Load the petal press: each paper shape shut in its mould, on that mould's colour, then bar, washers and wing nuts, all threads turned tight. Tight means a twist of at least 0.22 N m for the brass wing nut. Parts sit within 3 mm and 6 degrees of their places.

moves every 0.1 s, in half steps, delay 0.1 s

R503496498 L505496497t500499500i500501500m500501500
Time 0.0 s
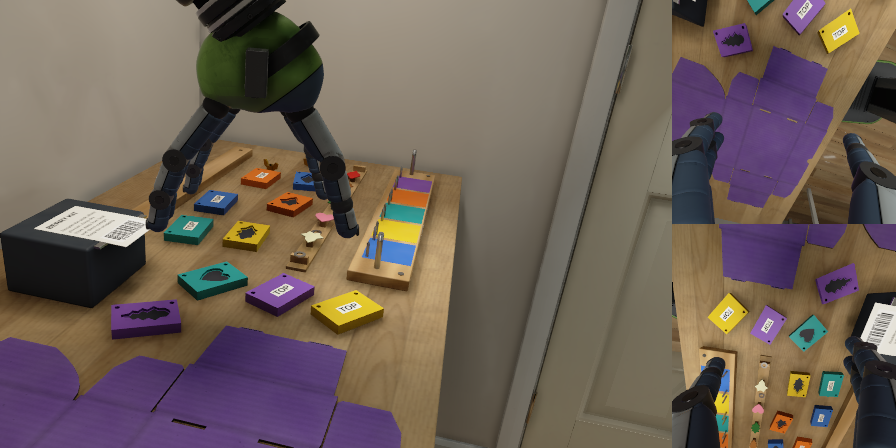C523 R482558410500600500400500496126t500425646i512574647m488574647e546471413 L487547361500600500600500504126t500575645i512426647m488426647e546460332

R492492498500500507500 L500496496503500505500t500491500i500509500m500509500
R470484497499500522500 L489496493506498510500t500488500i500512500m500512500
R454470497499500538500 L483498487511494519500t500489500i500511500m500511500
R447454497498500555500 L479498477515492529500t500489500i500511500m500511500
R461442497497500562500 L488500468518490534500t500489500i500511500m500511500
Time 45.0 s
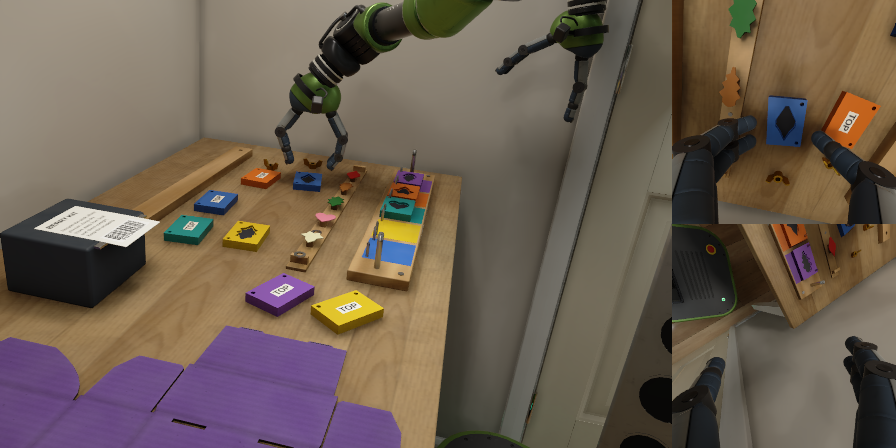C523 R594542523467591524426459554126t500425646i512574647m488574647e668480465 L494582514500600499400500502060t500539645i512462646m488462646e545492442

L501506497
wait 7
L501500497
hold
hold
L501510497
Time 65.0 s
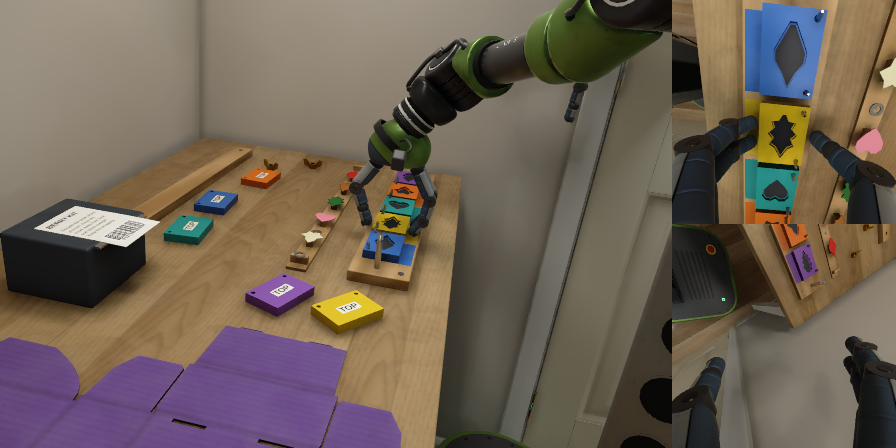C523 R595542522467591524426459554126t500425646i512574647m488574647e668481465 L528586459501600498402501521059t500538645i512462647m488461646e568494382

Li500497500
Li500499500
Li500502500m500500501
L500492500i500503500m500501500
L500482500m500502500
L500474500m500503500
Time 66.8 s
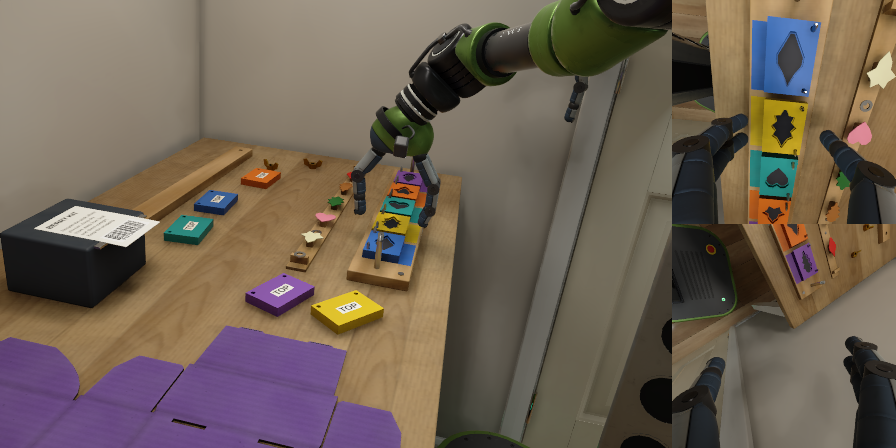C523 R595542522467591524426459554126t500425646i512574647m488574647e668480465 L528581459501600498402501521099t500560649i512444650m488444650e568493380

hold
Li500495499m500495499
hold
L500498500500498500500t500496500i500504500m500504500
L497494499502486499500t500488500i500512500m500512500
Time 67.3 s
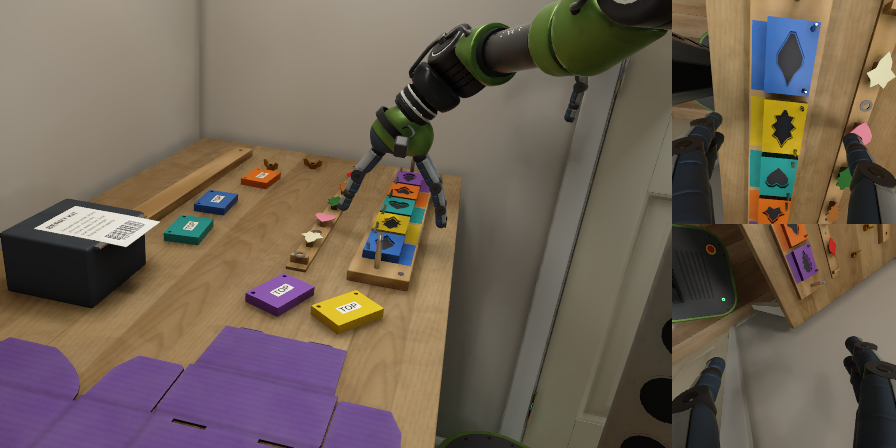C523 R595542522467591524426459554126t500425646i512574647m488574647e668480465 L528581459501600498402501521126t500575646i512427647m488427647e568493380

L495486499502470499500
L488480496503446498500t500490499i500511499m500511499
L483474491502428496500t500490499i500511499m500511499
L478476487505414497500t500489500i500512500m500511500
L476480487507410496500t500488500i500512500m500512500
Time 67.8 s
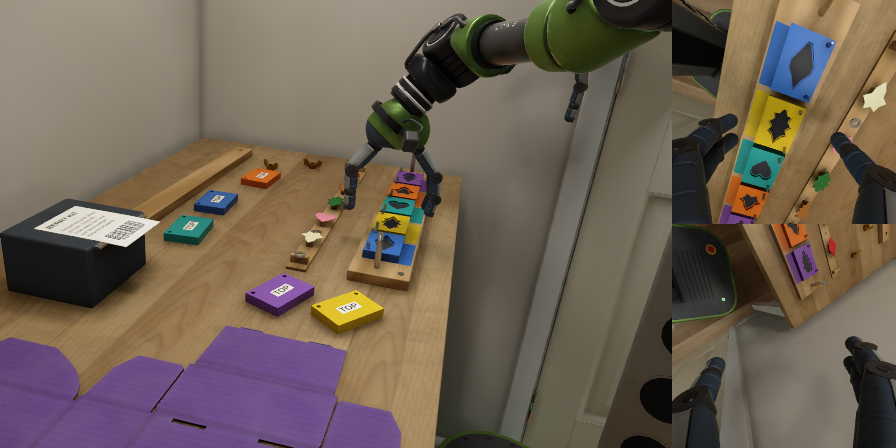C523 R595542522467591524426459554126t500425646i512574647m488574647e668480465 L526577458503600501401503484094t500557645i512446646m488446646e569494383

L475488485507408496500t500488500i500513497m500513497
L475492485507408496500t500488496i500512493m500512494
L475494485507408496500t500488490i500513487m500513487
L475494485508408498500t500487485i500512487m500512487
L473496486510408497500t500489487i500511490m500511490
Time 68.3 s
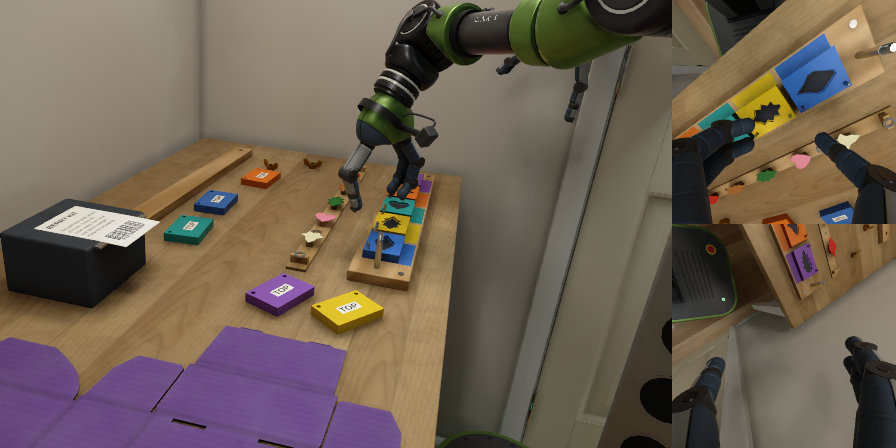C523 R595542522467591524426459554126t500425646i512574647m488574647e668480465 L520575455502600509431508428054t500538637i512466635m488466635e570495390

L473498486510408497500t500489492i500510495m500510495
L475500485510408497500t500501500i500499499m500499499
L476500487510408497500t500494498i500504499m500504499
L474500488510408497500t500499499i500501500m500501500
L474500488510408497500t500493497i500505499m500505499
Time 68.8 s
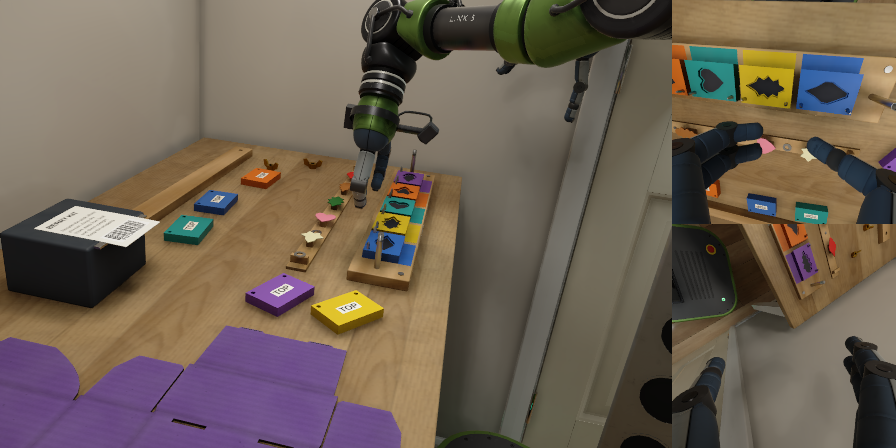C523 R595542522467591524426459554126t500425646i512574647m488574647e668480465 L515575453496599516490516402038t500528629i512474630m488473630e571496395

L471500487510408497500t500497500i500502500m500503500
L472500489509408495500t500496499i500502500m500502499
L471502487509408495500t500499501m500501501
L472502489508408493500t500497499i500502499m500503499
L469504491508408493500t500500501i500500501m500500501
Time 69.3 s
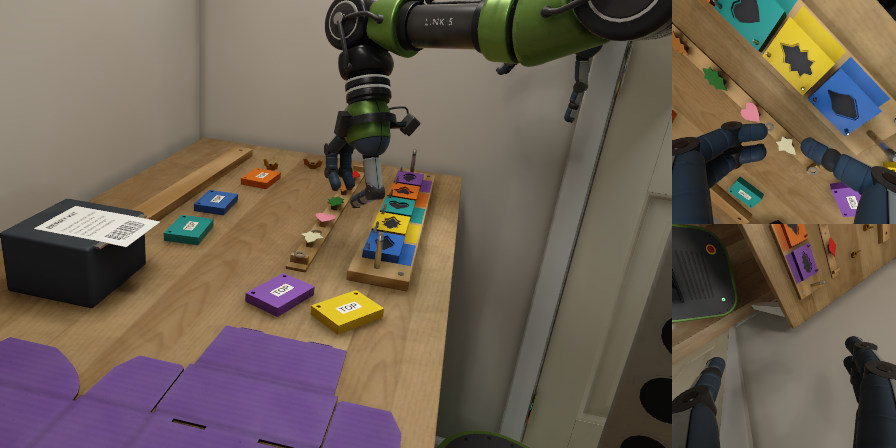C523 R595542522467591524426459554126t500425646i512574647m488574647e668480465 L509575450488598518552521417031t500524629i512476630m488477630e570497401

L469504491507408491500
L468508489506408490500i500499501
L470510488503408486500m500499500
L472512489501408483500
L477516488501408478500
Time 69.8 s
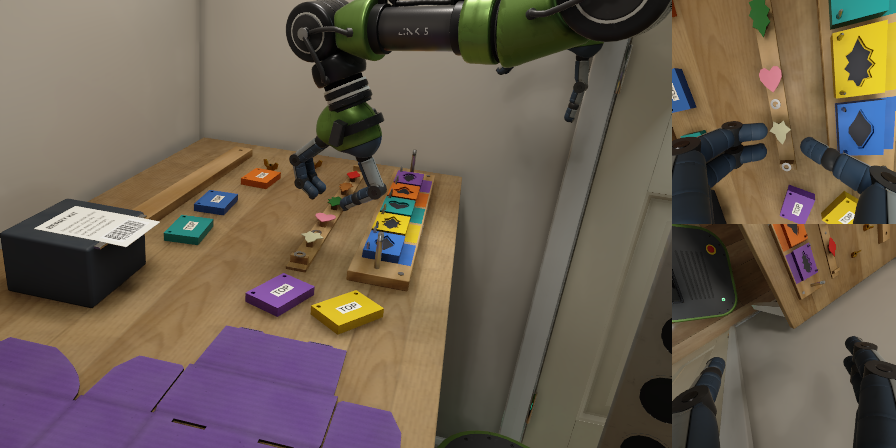C523 R595542522467591524426459554126t500425646i512574647m488574647e668480465 L503577448486598512593518467031t500525630i512476631m488476631e567498406

L479520489499410475500
L481526488496412474500
L485528490495416473500
L489530493494422474500
L493526497496438477500
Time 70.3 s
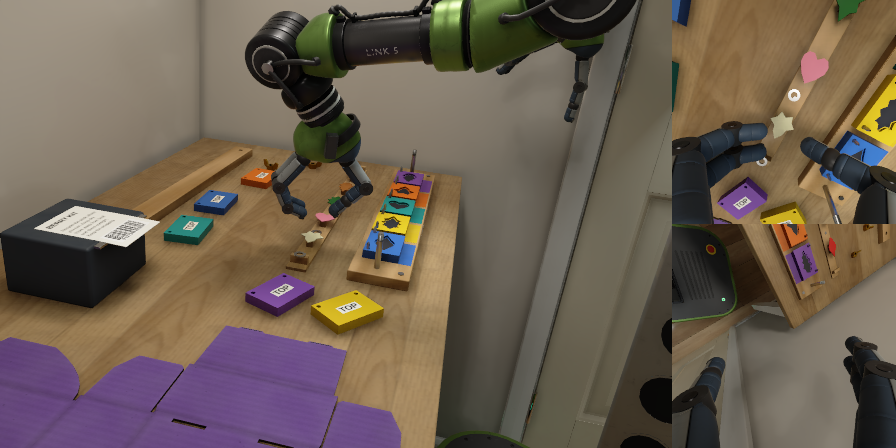C523 R594542522467591524426459554126t500425646i512574647m488574647e668480465 L499582446499600505596500527031t500525630i512476631m488476631e559498410

L495520499497456483500
L499516498499474491500
L500514500
L502512499
hold
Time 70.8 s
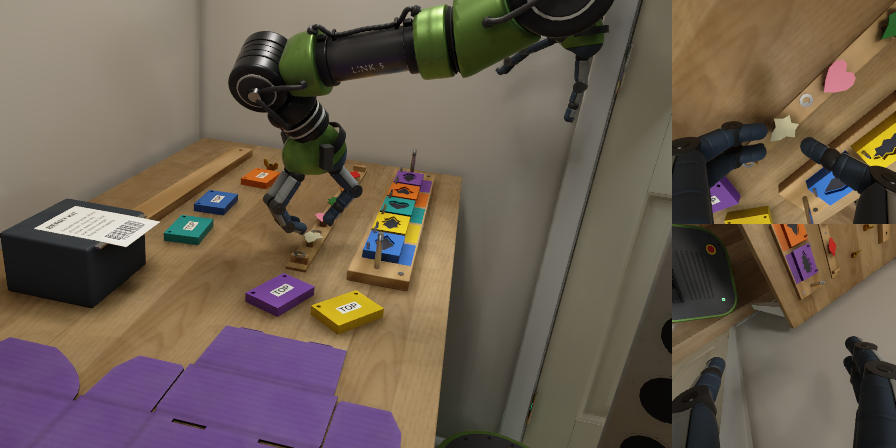C523 R594542522467591524426459554126t500425646i512574647m488574647e668480465 L499586446506600504589493546031t500525630i512476631m488476631e556498411

L502504499
hold
hold
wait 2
L501508502
L502516503
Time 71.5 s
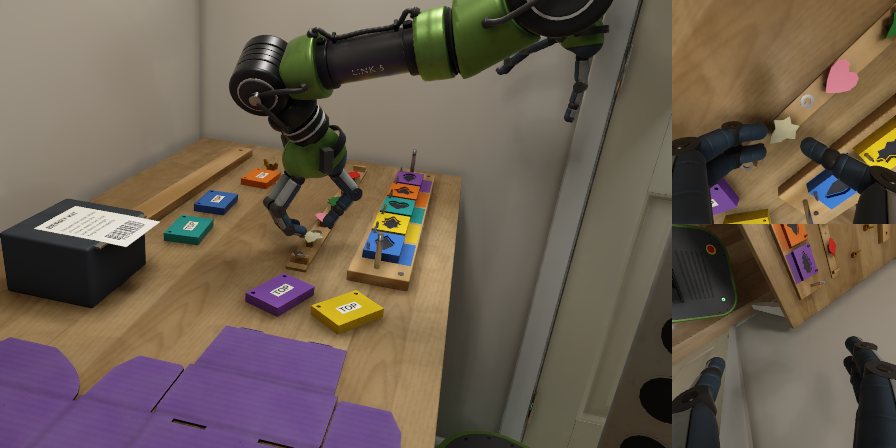C523 R594542522467591524426459554126t500425646i512574647m488574647e668480465 L499587446505600504589493546031t500525630i512476631m488476631e556498411

L500520504
L501516502
L500510500
hold
hold
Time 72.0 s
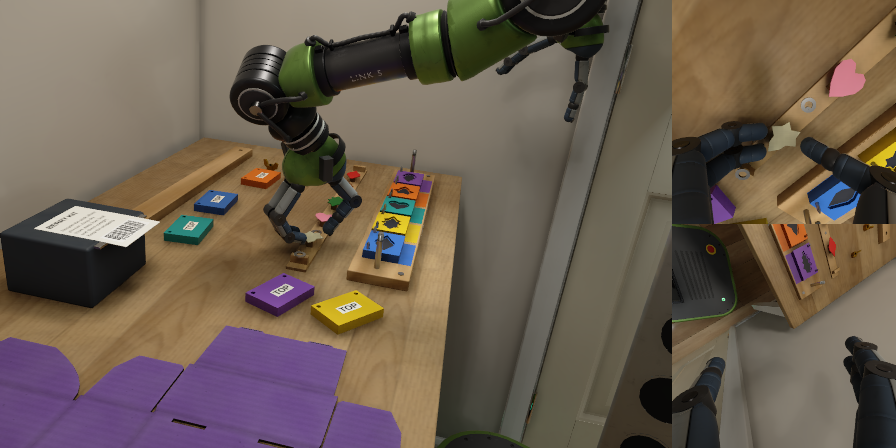C523 R594542522467591524426459554126t500425646i512574647m488574647e668480465 L499590446505600504589493546031t500525630i512476631m488476631e554498412

Lt500496500i500504500m500504500
Lt500495500i500505500m500505500
Lt500495500i500505500m500505500
Lt500495500i500505500m500505500
Lt500495500i500505500m500505500
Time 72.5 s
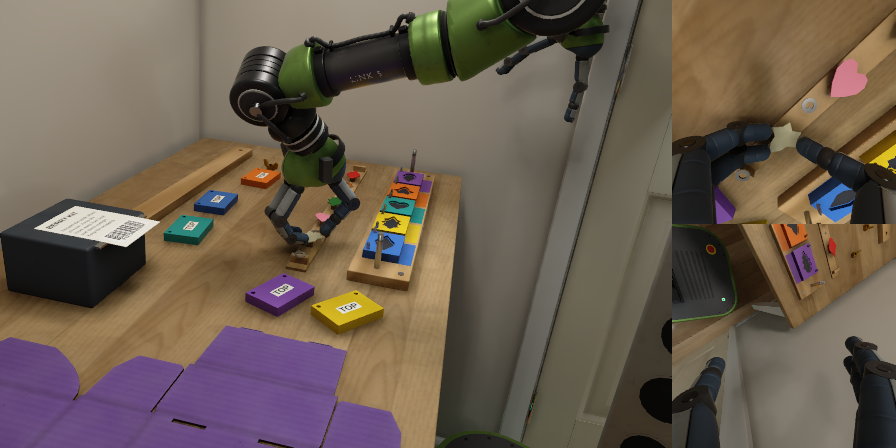C523 R594542522467591524426459554126t500425646i512574647m488574647e668480465 L499590446505600504589493546021t500519630i512481631m488481631e554498412

Lt500499500i500501500m500501500
Lt500499500i500501500m500501500
Lt500499499i500501499
hold
hold
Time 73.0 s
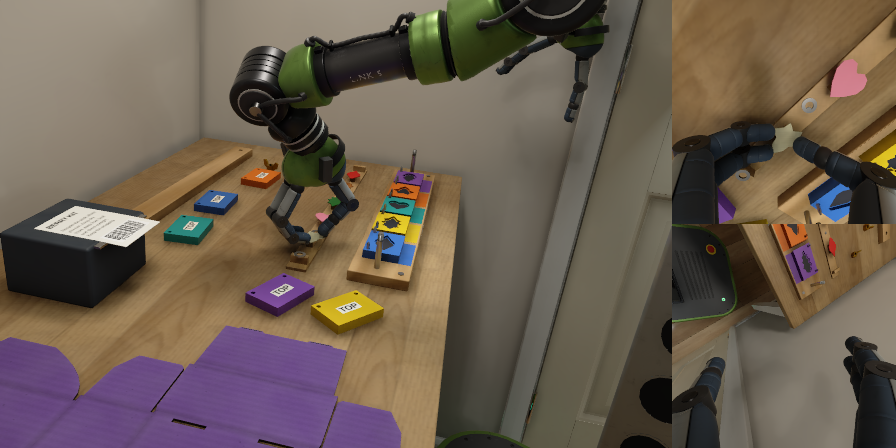C523 R594542522467591524426459554126t500425646i512574647m488574647e668480465 L499590446505600504589493546017t500517629i512483630m488483631e554498412

Li500501500m500501500
L500498500
L501494502
L503490501500502500500
L504480502499508503500
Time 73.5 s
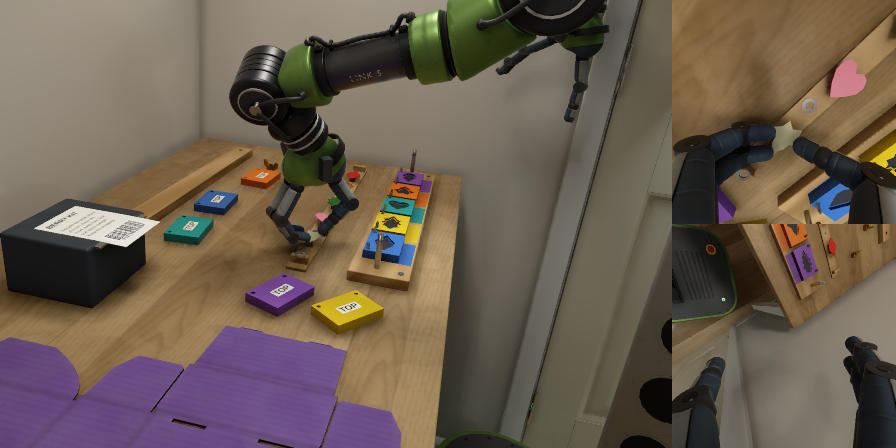C523 R594542522467591524426459554126t500425646i512574647m488574647e668480465 L499589446505600504589493546017t500517629i512484631m488483631e554498412

L505470504500520504500
L514456515503542512500
L523450526504564519500
L534454538506580522500
L538464545506586522500
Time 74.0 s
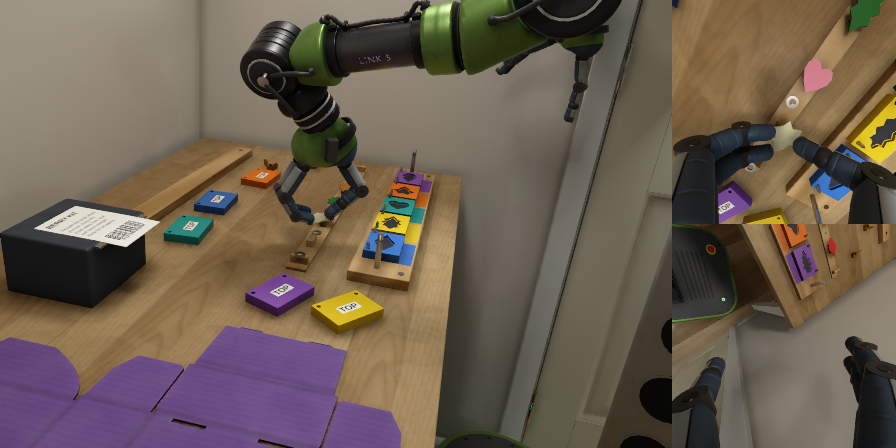C523 R594542522467591524426459554126t500425646i512574647m488574647e668480465 L501582450498600505599502517017t500517629i512484631m488483631e560498410

L540476548505588520500
L540484551505590520500
L540492551504590519500
L539496549504590514500
L539498546500590512500
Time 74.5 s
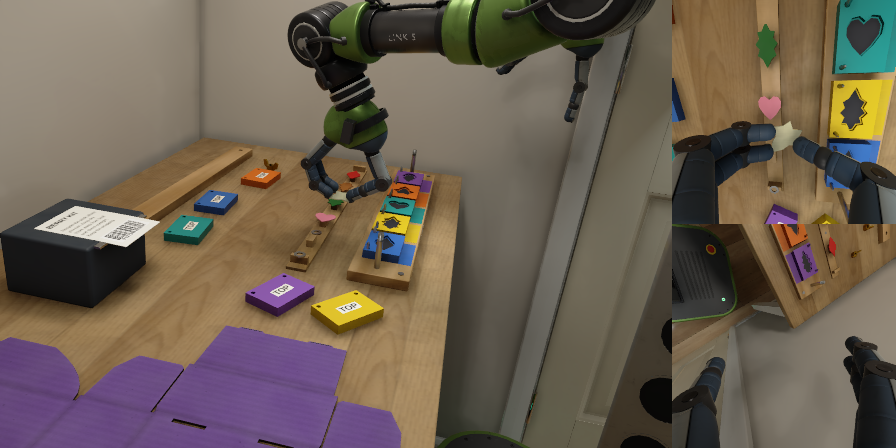C523 R594542522467591524426459554126t500425646i512574647m488574647e668481465 L509578460489599513588516456017t500517629i512484631m488483631e563498407

L538498547499592510500
L537500546496592509500
L537500546495592508500
L538500545492590507500
L538498545490590506500
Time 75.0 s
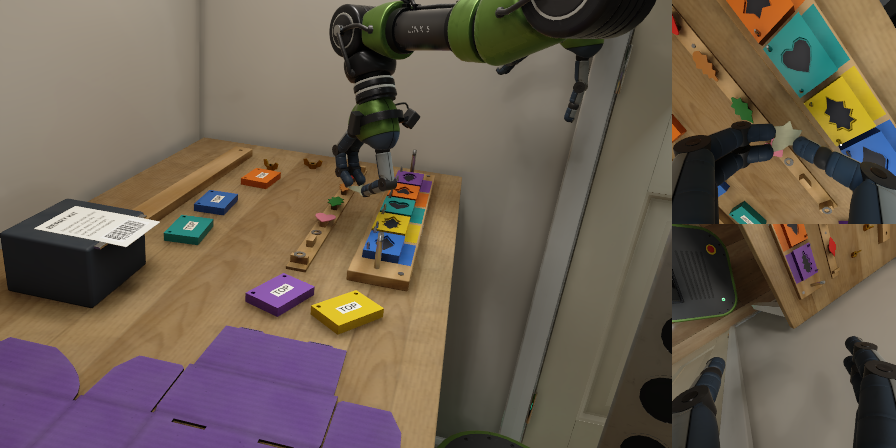C523 R594542522467591524426459554126t500425646i512574647m488574647e668480465 L517578470493598516542518411017t500517629i512484631m488483631e561498408

L538498545488590507500
L537498546487590505500
L538500547487590505500
L539500549484590505500
L541500553484592505500
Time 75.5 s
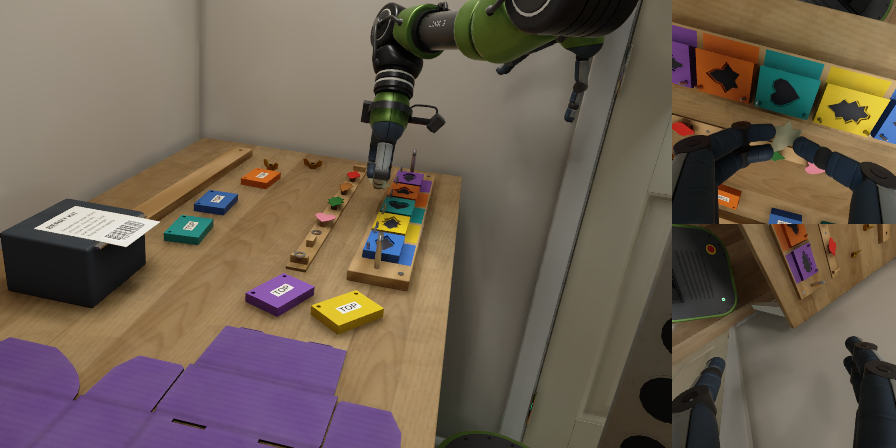C523 R595542522467591524426459554126t500425646i512574647m488574647e668480465 L524578479497599510480510403017t500517629i512484631m488483631e558498413

L541498557485592506500
L543500560485590506500
L542500563487590505500
L542506563487586505500
L539510558489582504500
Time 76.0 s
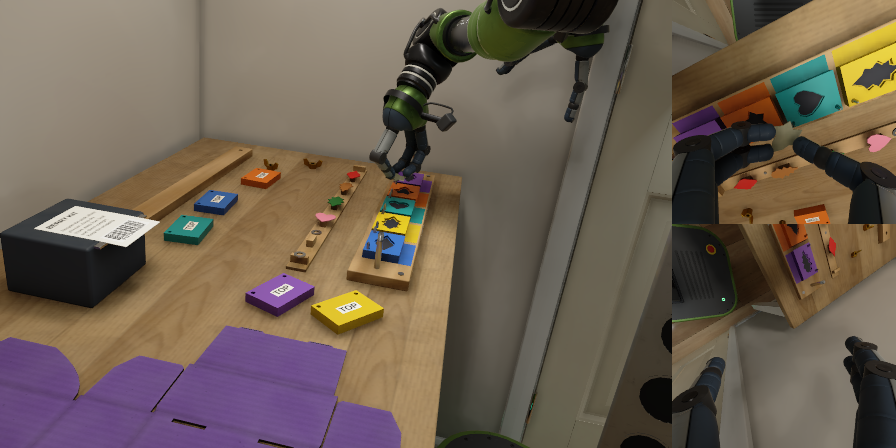C523 R595542522467591524426459554126t500425646i512574647m488574647e668480465 L533578492497600501425498434017t500517629i512484631m488483631e558498421

L532516542490564503500
L523516523494546501500
L512516509496526500500
L507514503
L502512499
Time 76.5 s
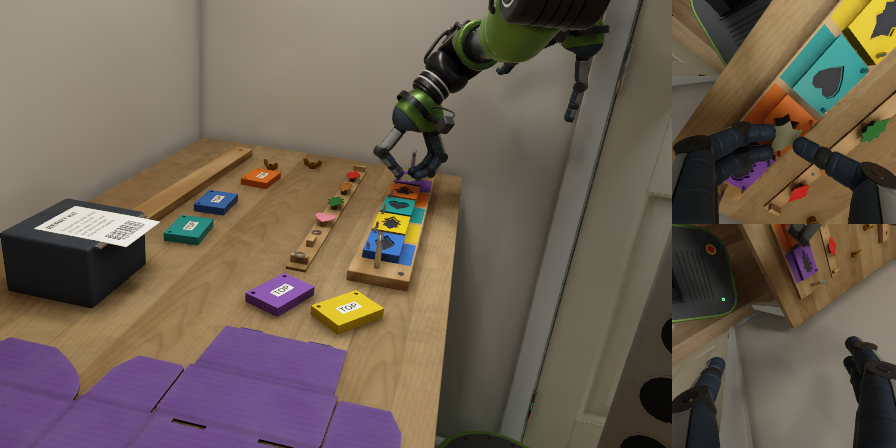C523 R595542522467591524426459554126t500425646i512574647m488574647e668480465 L537582497495600497408494461017t500517629i512484631m488483631e559497425

L502508499
hold
hold
L499502498
hold
hold
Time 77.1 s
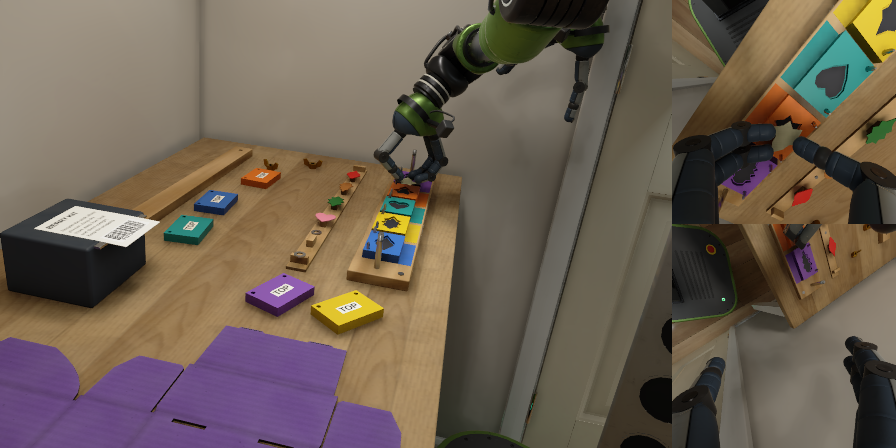C523 R595542522467591524426459554126t500425646i512574647m488574647e668480465 L537583498495600497408494462017t500517629i512484631m488483631e559497426

hold
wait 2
L500504500500502500500
L498512501500504500500
L498516501
L498516501498504501500
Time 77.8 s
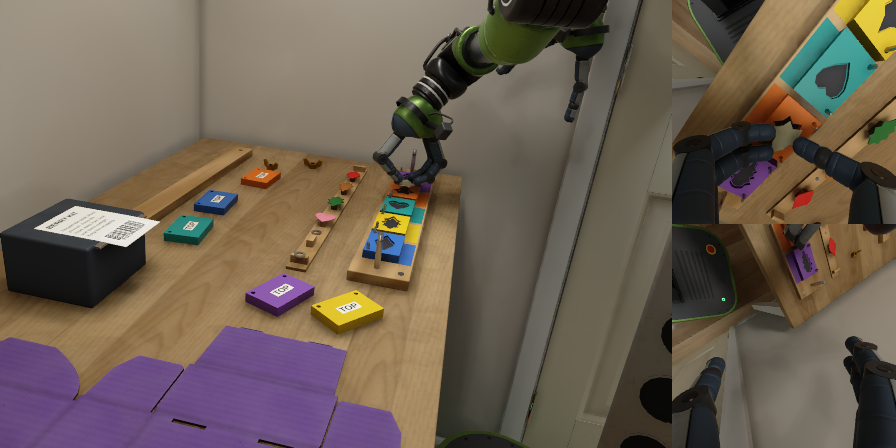C523 R595542522467591524426459554126t500425646i512574647m488574647e668480465 L537585498495600497407494463017t500517629i512484631m488483631e559497426

L498512501
L499510498
hold
L499502498
hold
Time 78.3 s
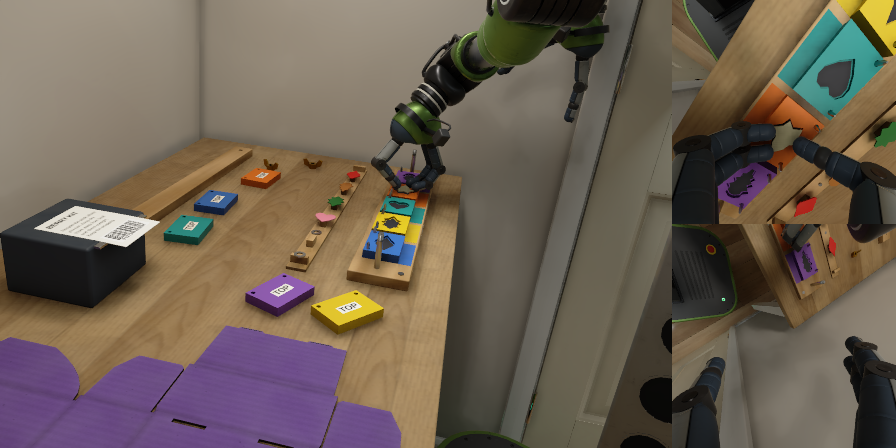C523 R595542522467591524426459554126t500425646i512574647m488574647e668480465 L537587498495600496407494464017t500517629i512484631m488483631e559497427

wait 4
L502502499
hold
hold
Lt500501500i500499500m500499500
L499500498t500504500i500496500m500496500
Lt500506500i500494500m500494500
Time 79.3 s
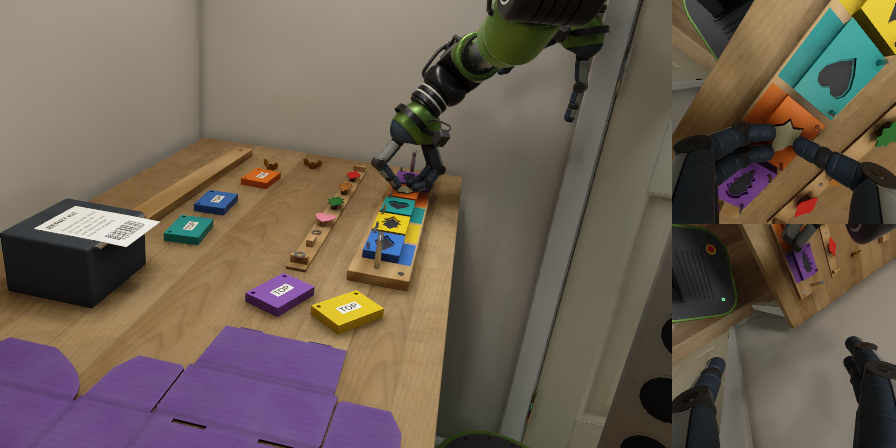C523 R595542522467591524426459554126t500425646i512574647m488574647e668480465 L537587498495600496407494464017t500518629i512483631m488483630e559497428

Lm500494500
Lm500495500
Li500498500m500496500
Lt500501500i500498500m500497501
hold
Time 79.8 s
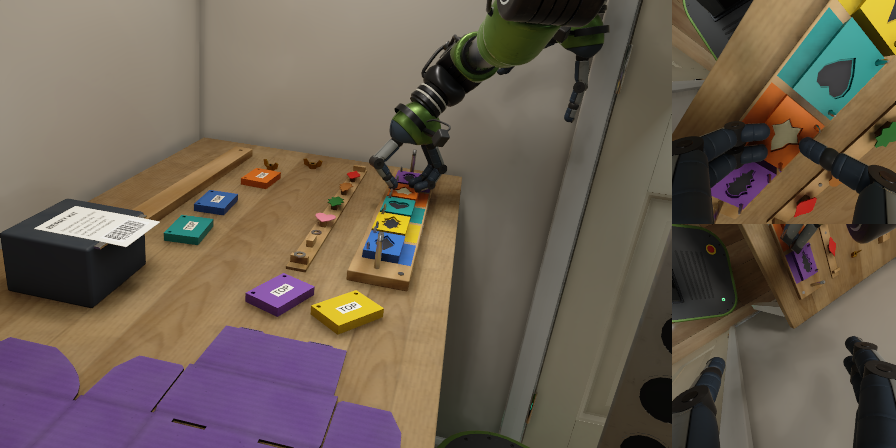C523 R595542522467591524426459554126t500425646i512574647m488574647e668480465 L537587498495600496407494464029t500524629i512477630m488476630e559497428

hold
L499486498t500499500i500500501m500499500
L491474501500506500500i500501500m500501500
L453466512502528499500m500501500
L410468521502554499500
L378482526502572499500i500501500m500502500
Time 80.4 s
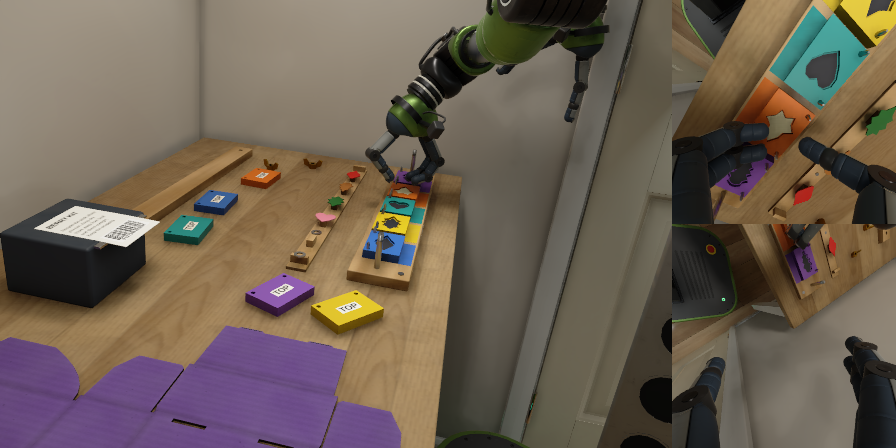C523 R595542522467591524426459554126t500425646i512574647m488574647e668480465 L531582500495600497403495476028t500523629i512478631m488477630e558497425

L372498527503576501500t500499500m500501500
L397514522504560502500
L432524515504542502500
L465526507i500501500m500501500
L486520504501510502500t500498500i500503500m500503500
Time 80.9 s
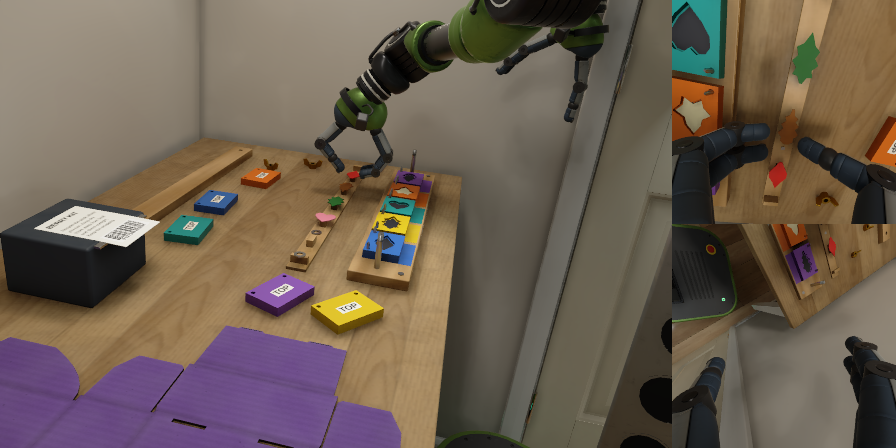C523 R594542522467591524426459554126t500425646i512574647m488574647e668480465 L512585504495600501401495514026t500522629i512478631m488478630e555497424

L497514499t500499500i500501500m500501500
L502508499
Li500501500m500501500
Lt500499500m500501500
hold
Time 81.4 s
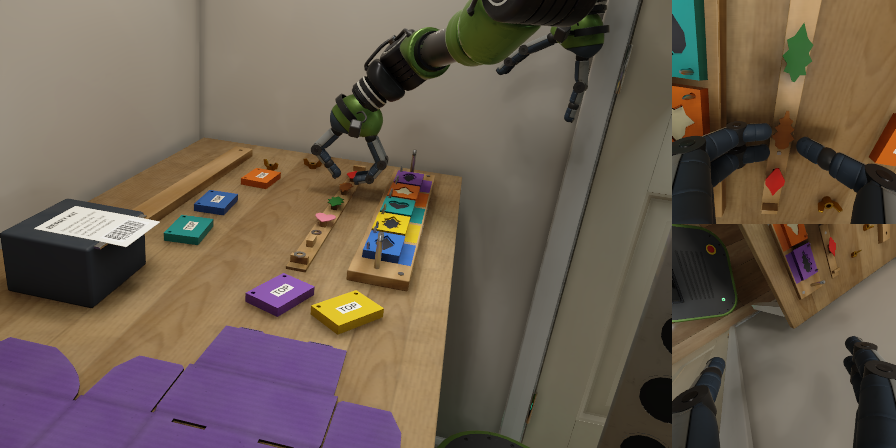C523 R595542522467591524426459554126t500425646i512574647m488574647e668480465 L512587504494600501401494515022t500520629i512481630m488481630e555497425

hold
Lm500501500
hold
L499500498
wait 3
L500508500
L500516500
L500520500
L500518500
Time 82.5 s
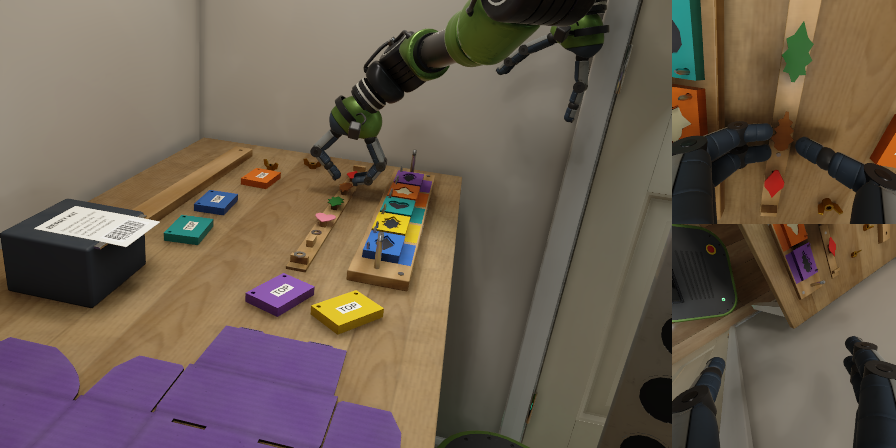C523 R595542522467591524426459554126t500425646i512574647m488574647e668480465 L511588504495600501401494515022t500520629i512481630m488481630e554497426

hold
hold
hold
Lt500496500i500504500m500504500
Li500505500
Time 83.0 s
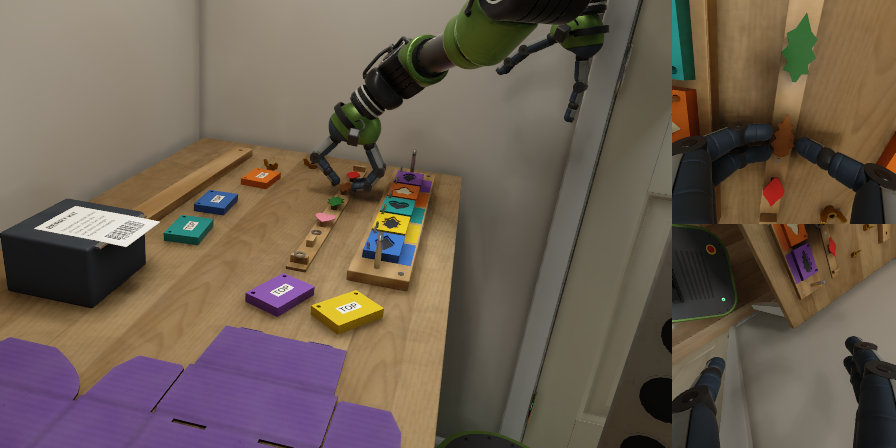C523 R594542522467591524426459554126t500425646i512574647m488574647e668480465 L511590504494600501401494515020t500519629i512481630m488481630e554497427

Lt500496500i500505500m500504500
Lt500496500i500505500m500504500
Lt500496500i500505500m500504500
Lt500496500m500504500
Lt500499500i500501500m500500501
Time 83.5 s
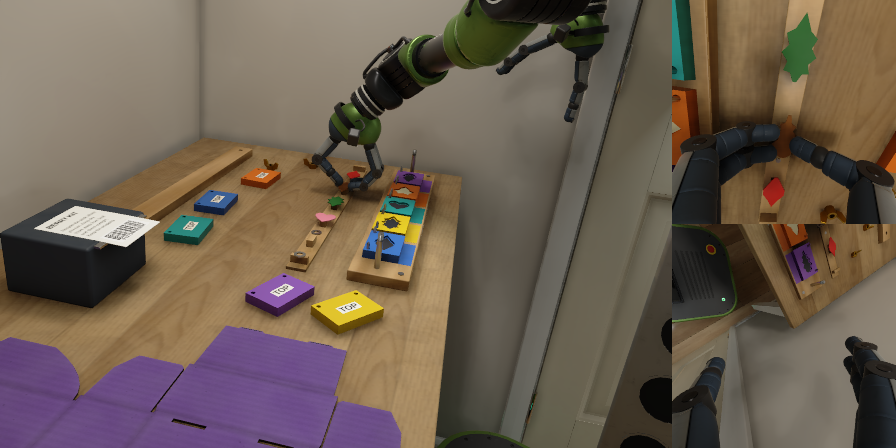C523 R594542522467591524426459554126t500425646i512574647m488574647e668480465 L511590504494600501401494515008t500513629i512489631m488487630e554497427

Lm500501500
Lt500499499i500501499
hold
hold
hold
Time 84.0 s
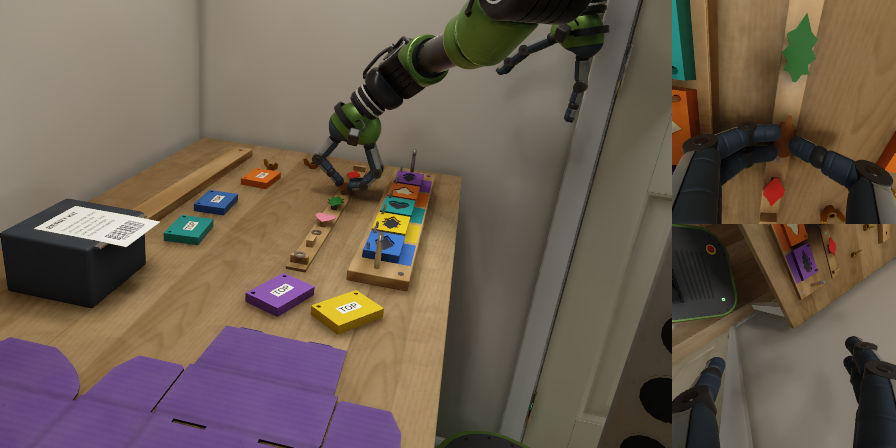C523 R595542522467591524426459554126t500425646i512574647m488574647e668480465 L511590504495600501401494515008t500513629i512489631m488487631e554497427

L501498497
L501494497
L502490499
L507474503
L521458508
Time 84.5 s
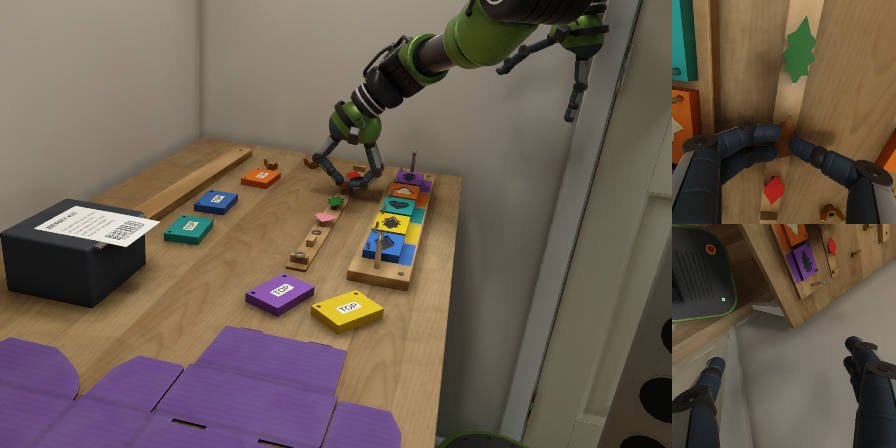C523 R594542522467591524426459554126t500425646i512574647m488574647e668481465 L512589504495600501401494515008t500513629i512489631m488487631e554497426

L562452526
L606456544
L636472556
L641486558499500498500
L618496546
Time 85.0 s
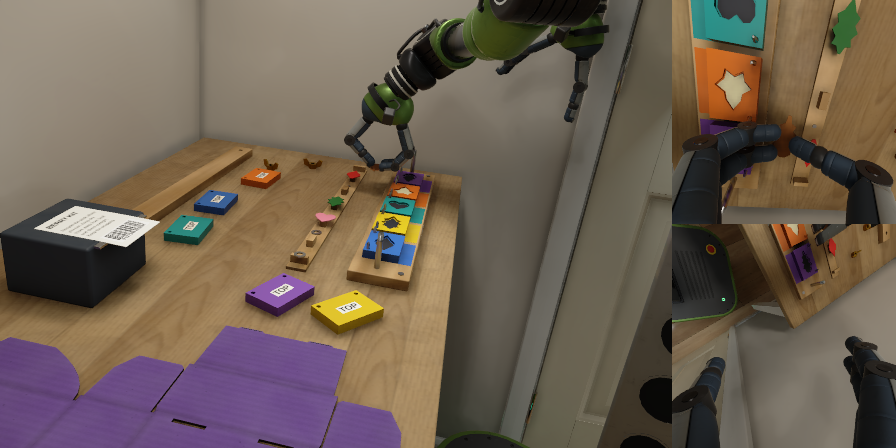C523 R595542522467591524426459554126t500425646i512574647m488574647e668481465 L531581513494600501401494515008t500513629i512489631m488487631e558497429

L585498533
L548504518501500497500
L520510507
L505510501
hold
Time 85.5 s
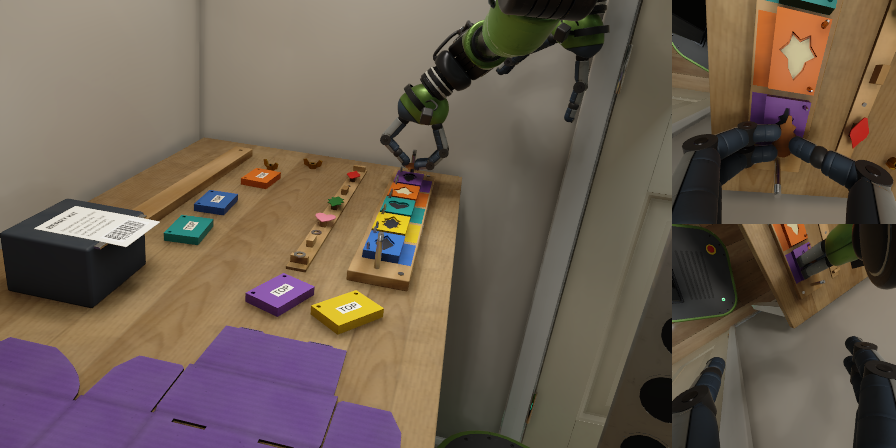C523 R595542522467591524426459554126t500425646i512574647m488574647e668481465 L542582517495600501401495515008t500513629i512489631m488487631e560495434

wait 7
L499500498
hold
hold
L501506497
L501514497
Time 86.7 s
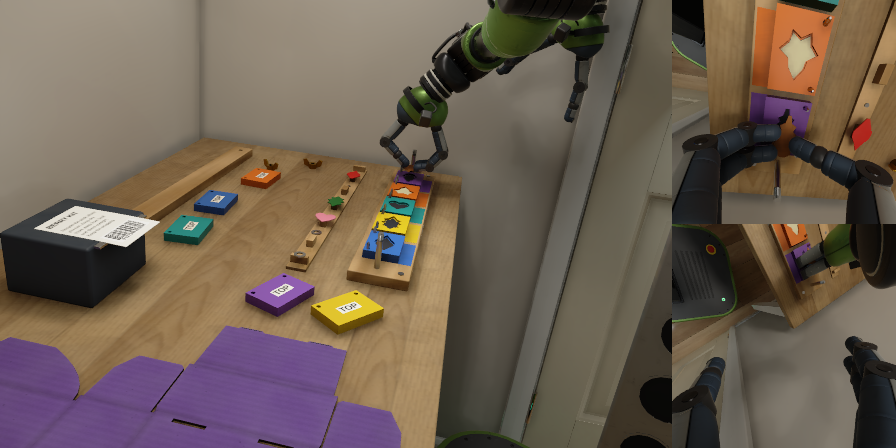C523 R595542522467591524426459554126t500425646i512574647m488574647e668480465 L542583517495600501401495515008t500513629i512489631m488487631e560495434

L501518497
L501518497
L499514498
L499510498
hold
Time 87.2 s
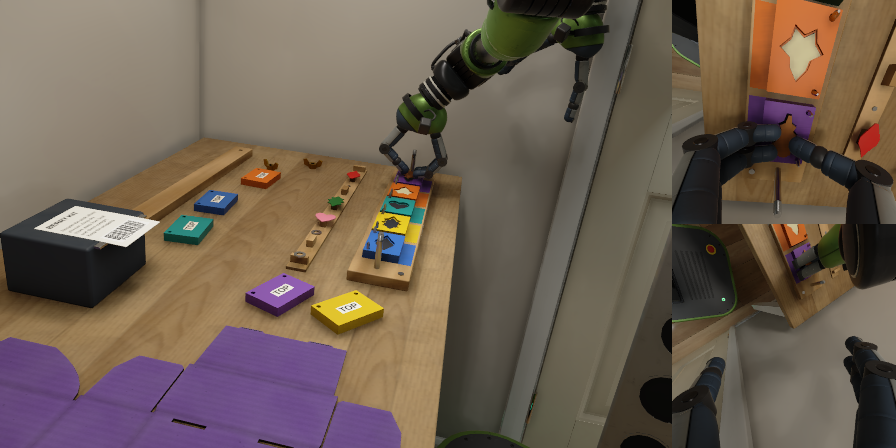C523 R595542522467591524426459554126t500425646i512574647m488574647e668480465 L542586517495600501401495515008t500513629i512489631m488487631e560495436

hold
L502500499
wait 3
L499500498
hold
L499502498
hold
Lt500499500i500500499
Lt500504500i500496500m500497500
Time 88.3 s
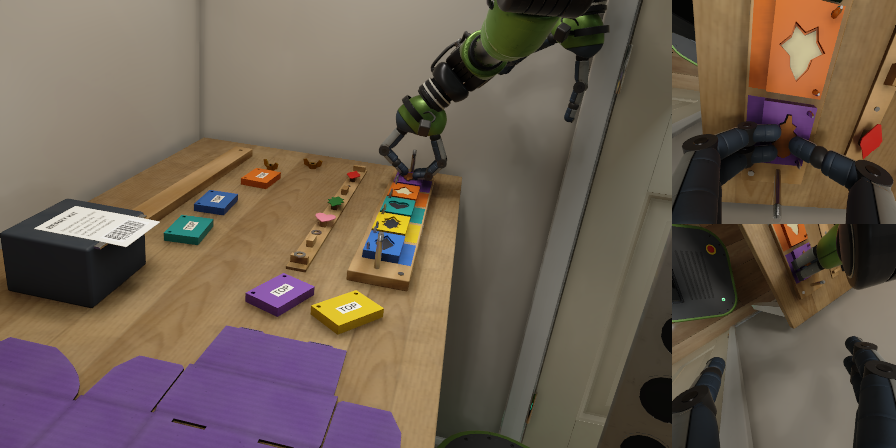C523 R595542522467591524426459554126t500425646i512574647m488574647e668480465 L542587517495600501401495515008t500513629i512489631m488487631e560495436

Lt500508500i500492500m500493500
Lt500509500i500491500m500492500
Lt500508501i500491501m500492501
Lt500506501i500493501m500493501
Li500495501
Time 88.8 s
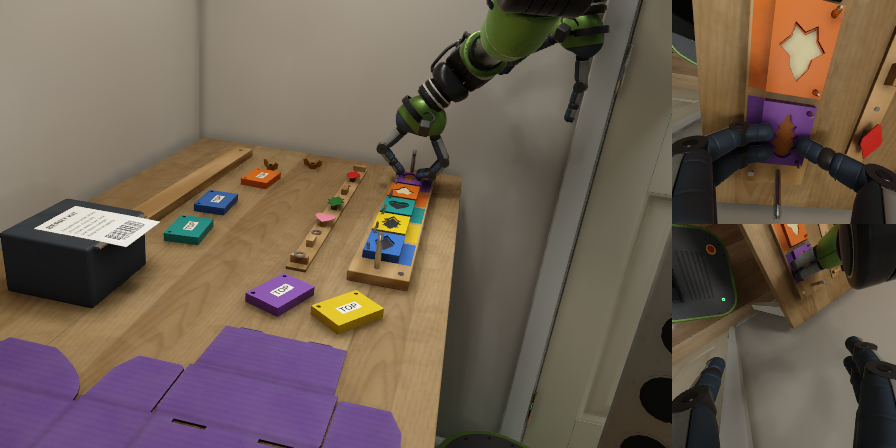C523 R595542522467591524426459554126t500425646i512574647m488574647e668480465 L542587517495600501401495515025t500522629i512480630m488480630e560495436

Li500496501
hold
Lt500499499i500499500m500499500
Li500501500m500501500
hold
Lt500499500
hold
L499500498
L499488498
L490474499500504500500
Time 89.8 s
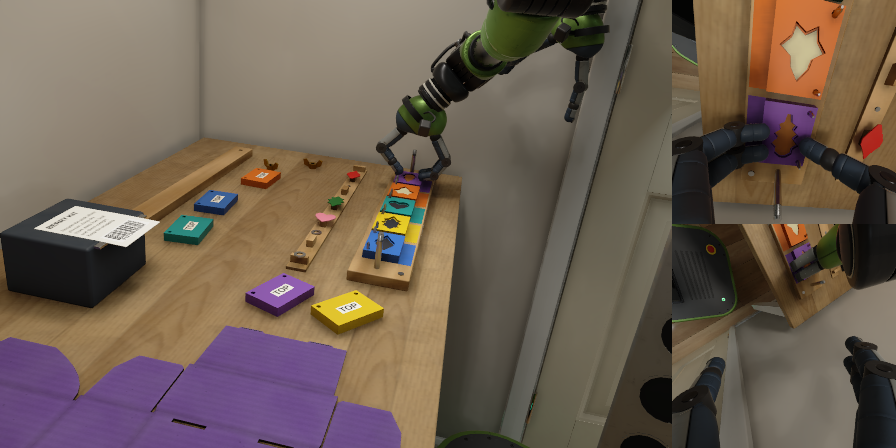C523 R595542522467591524426459554126t500425646i512574647m488574647e668481465 L542587517496600501401495515028t500523629i512478630m488478630e560495436

L450466506500516500500
L404468515500530500500
L370482519501540502500
L363496521502542503500
L391512516502534503500
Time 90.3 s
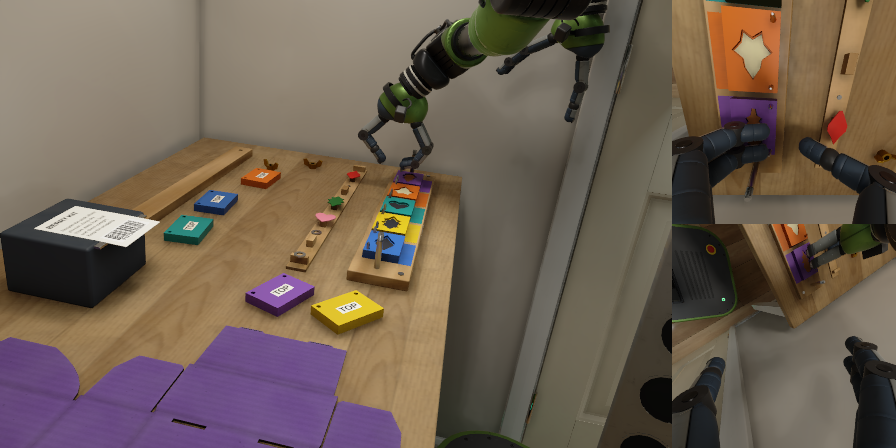C523 R595542522467591524426459554126t500425646i512574647m488574647e668480465 L527582519496600501405496531028t500523629i512478630m488478630e555495434

L429524510502522503500
L465524504501512502500
L487520501
L497512499
L501510497
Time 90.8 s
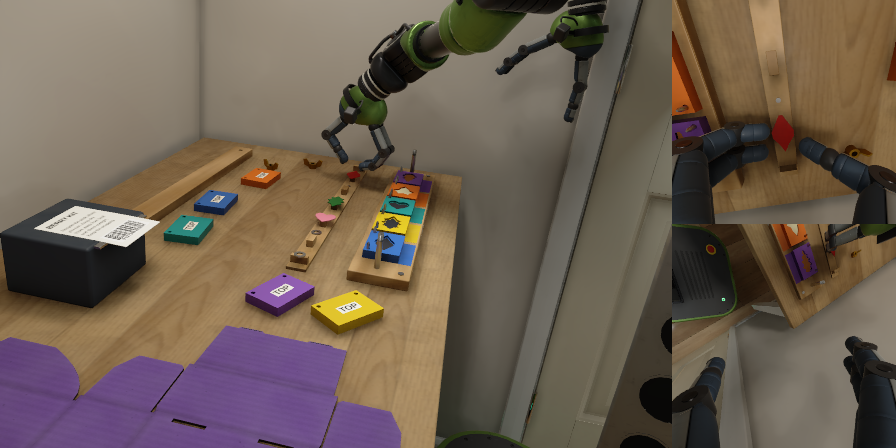C523 R594542523467591524426459554126t500425646i512574647m488574647e668480465 L515586521495600502410495543028t500523629i512478630m488478630e552494437

hold
hold
hold
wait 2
L500506500
L500514500
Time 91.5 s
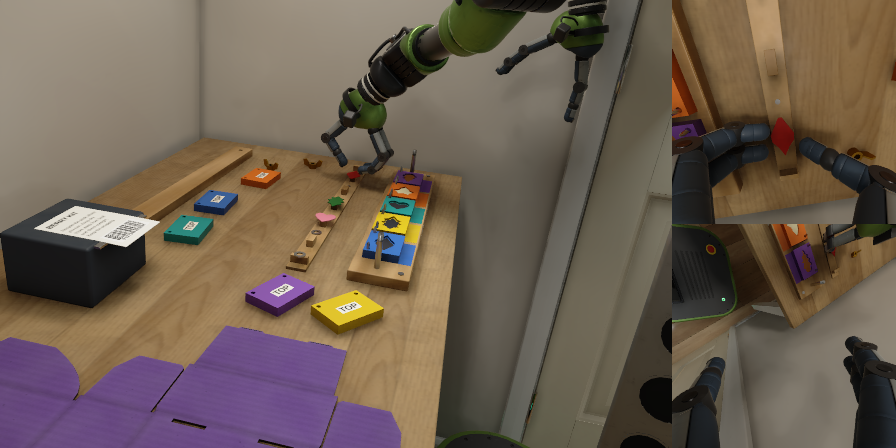C523 R594542522467591524426459554126t500425646i512574647m488574647e668480465 L515587521495600502410494543028t500523629i512478630m488478630e552494437

L500518500
L500514500
L499508498
L501504497
hold
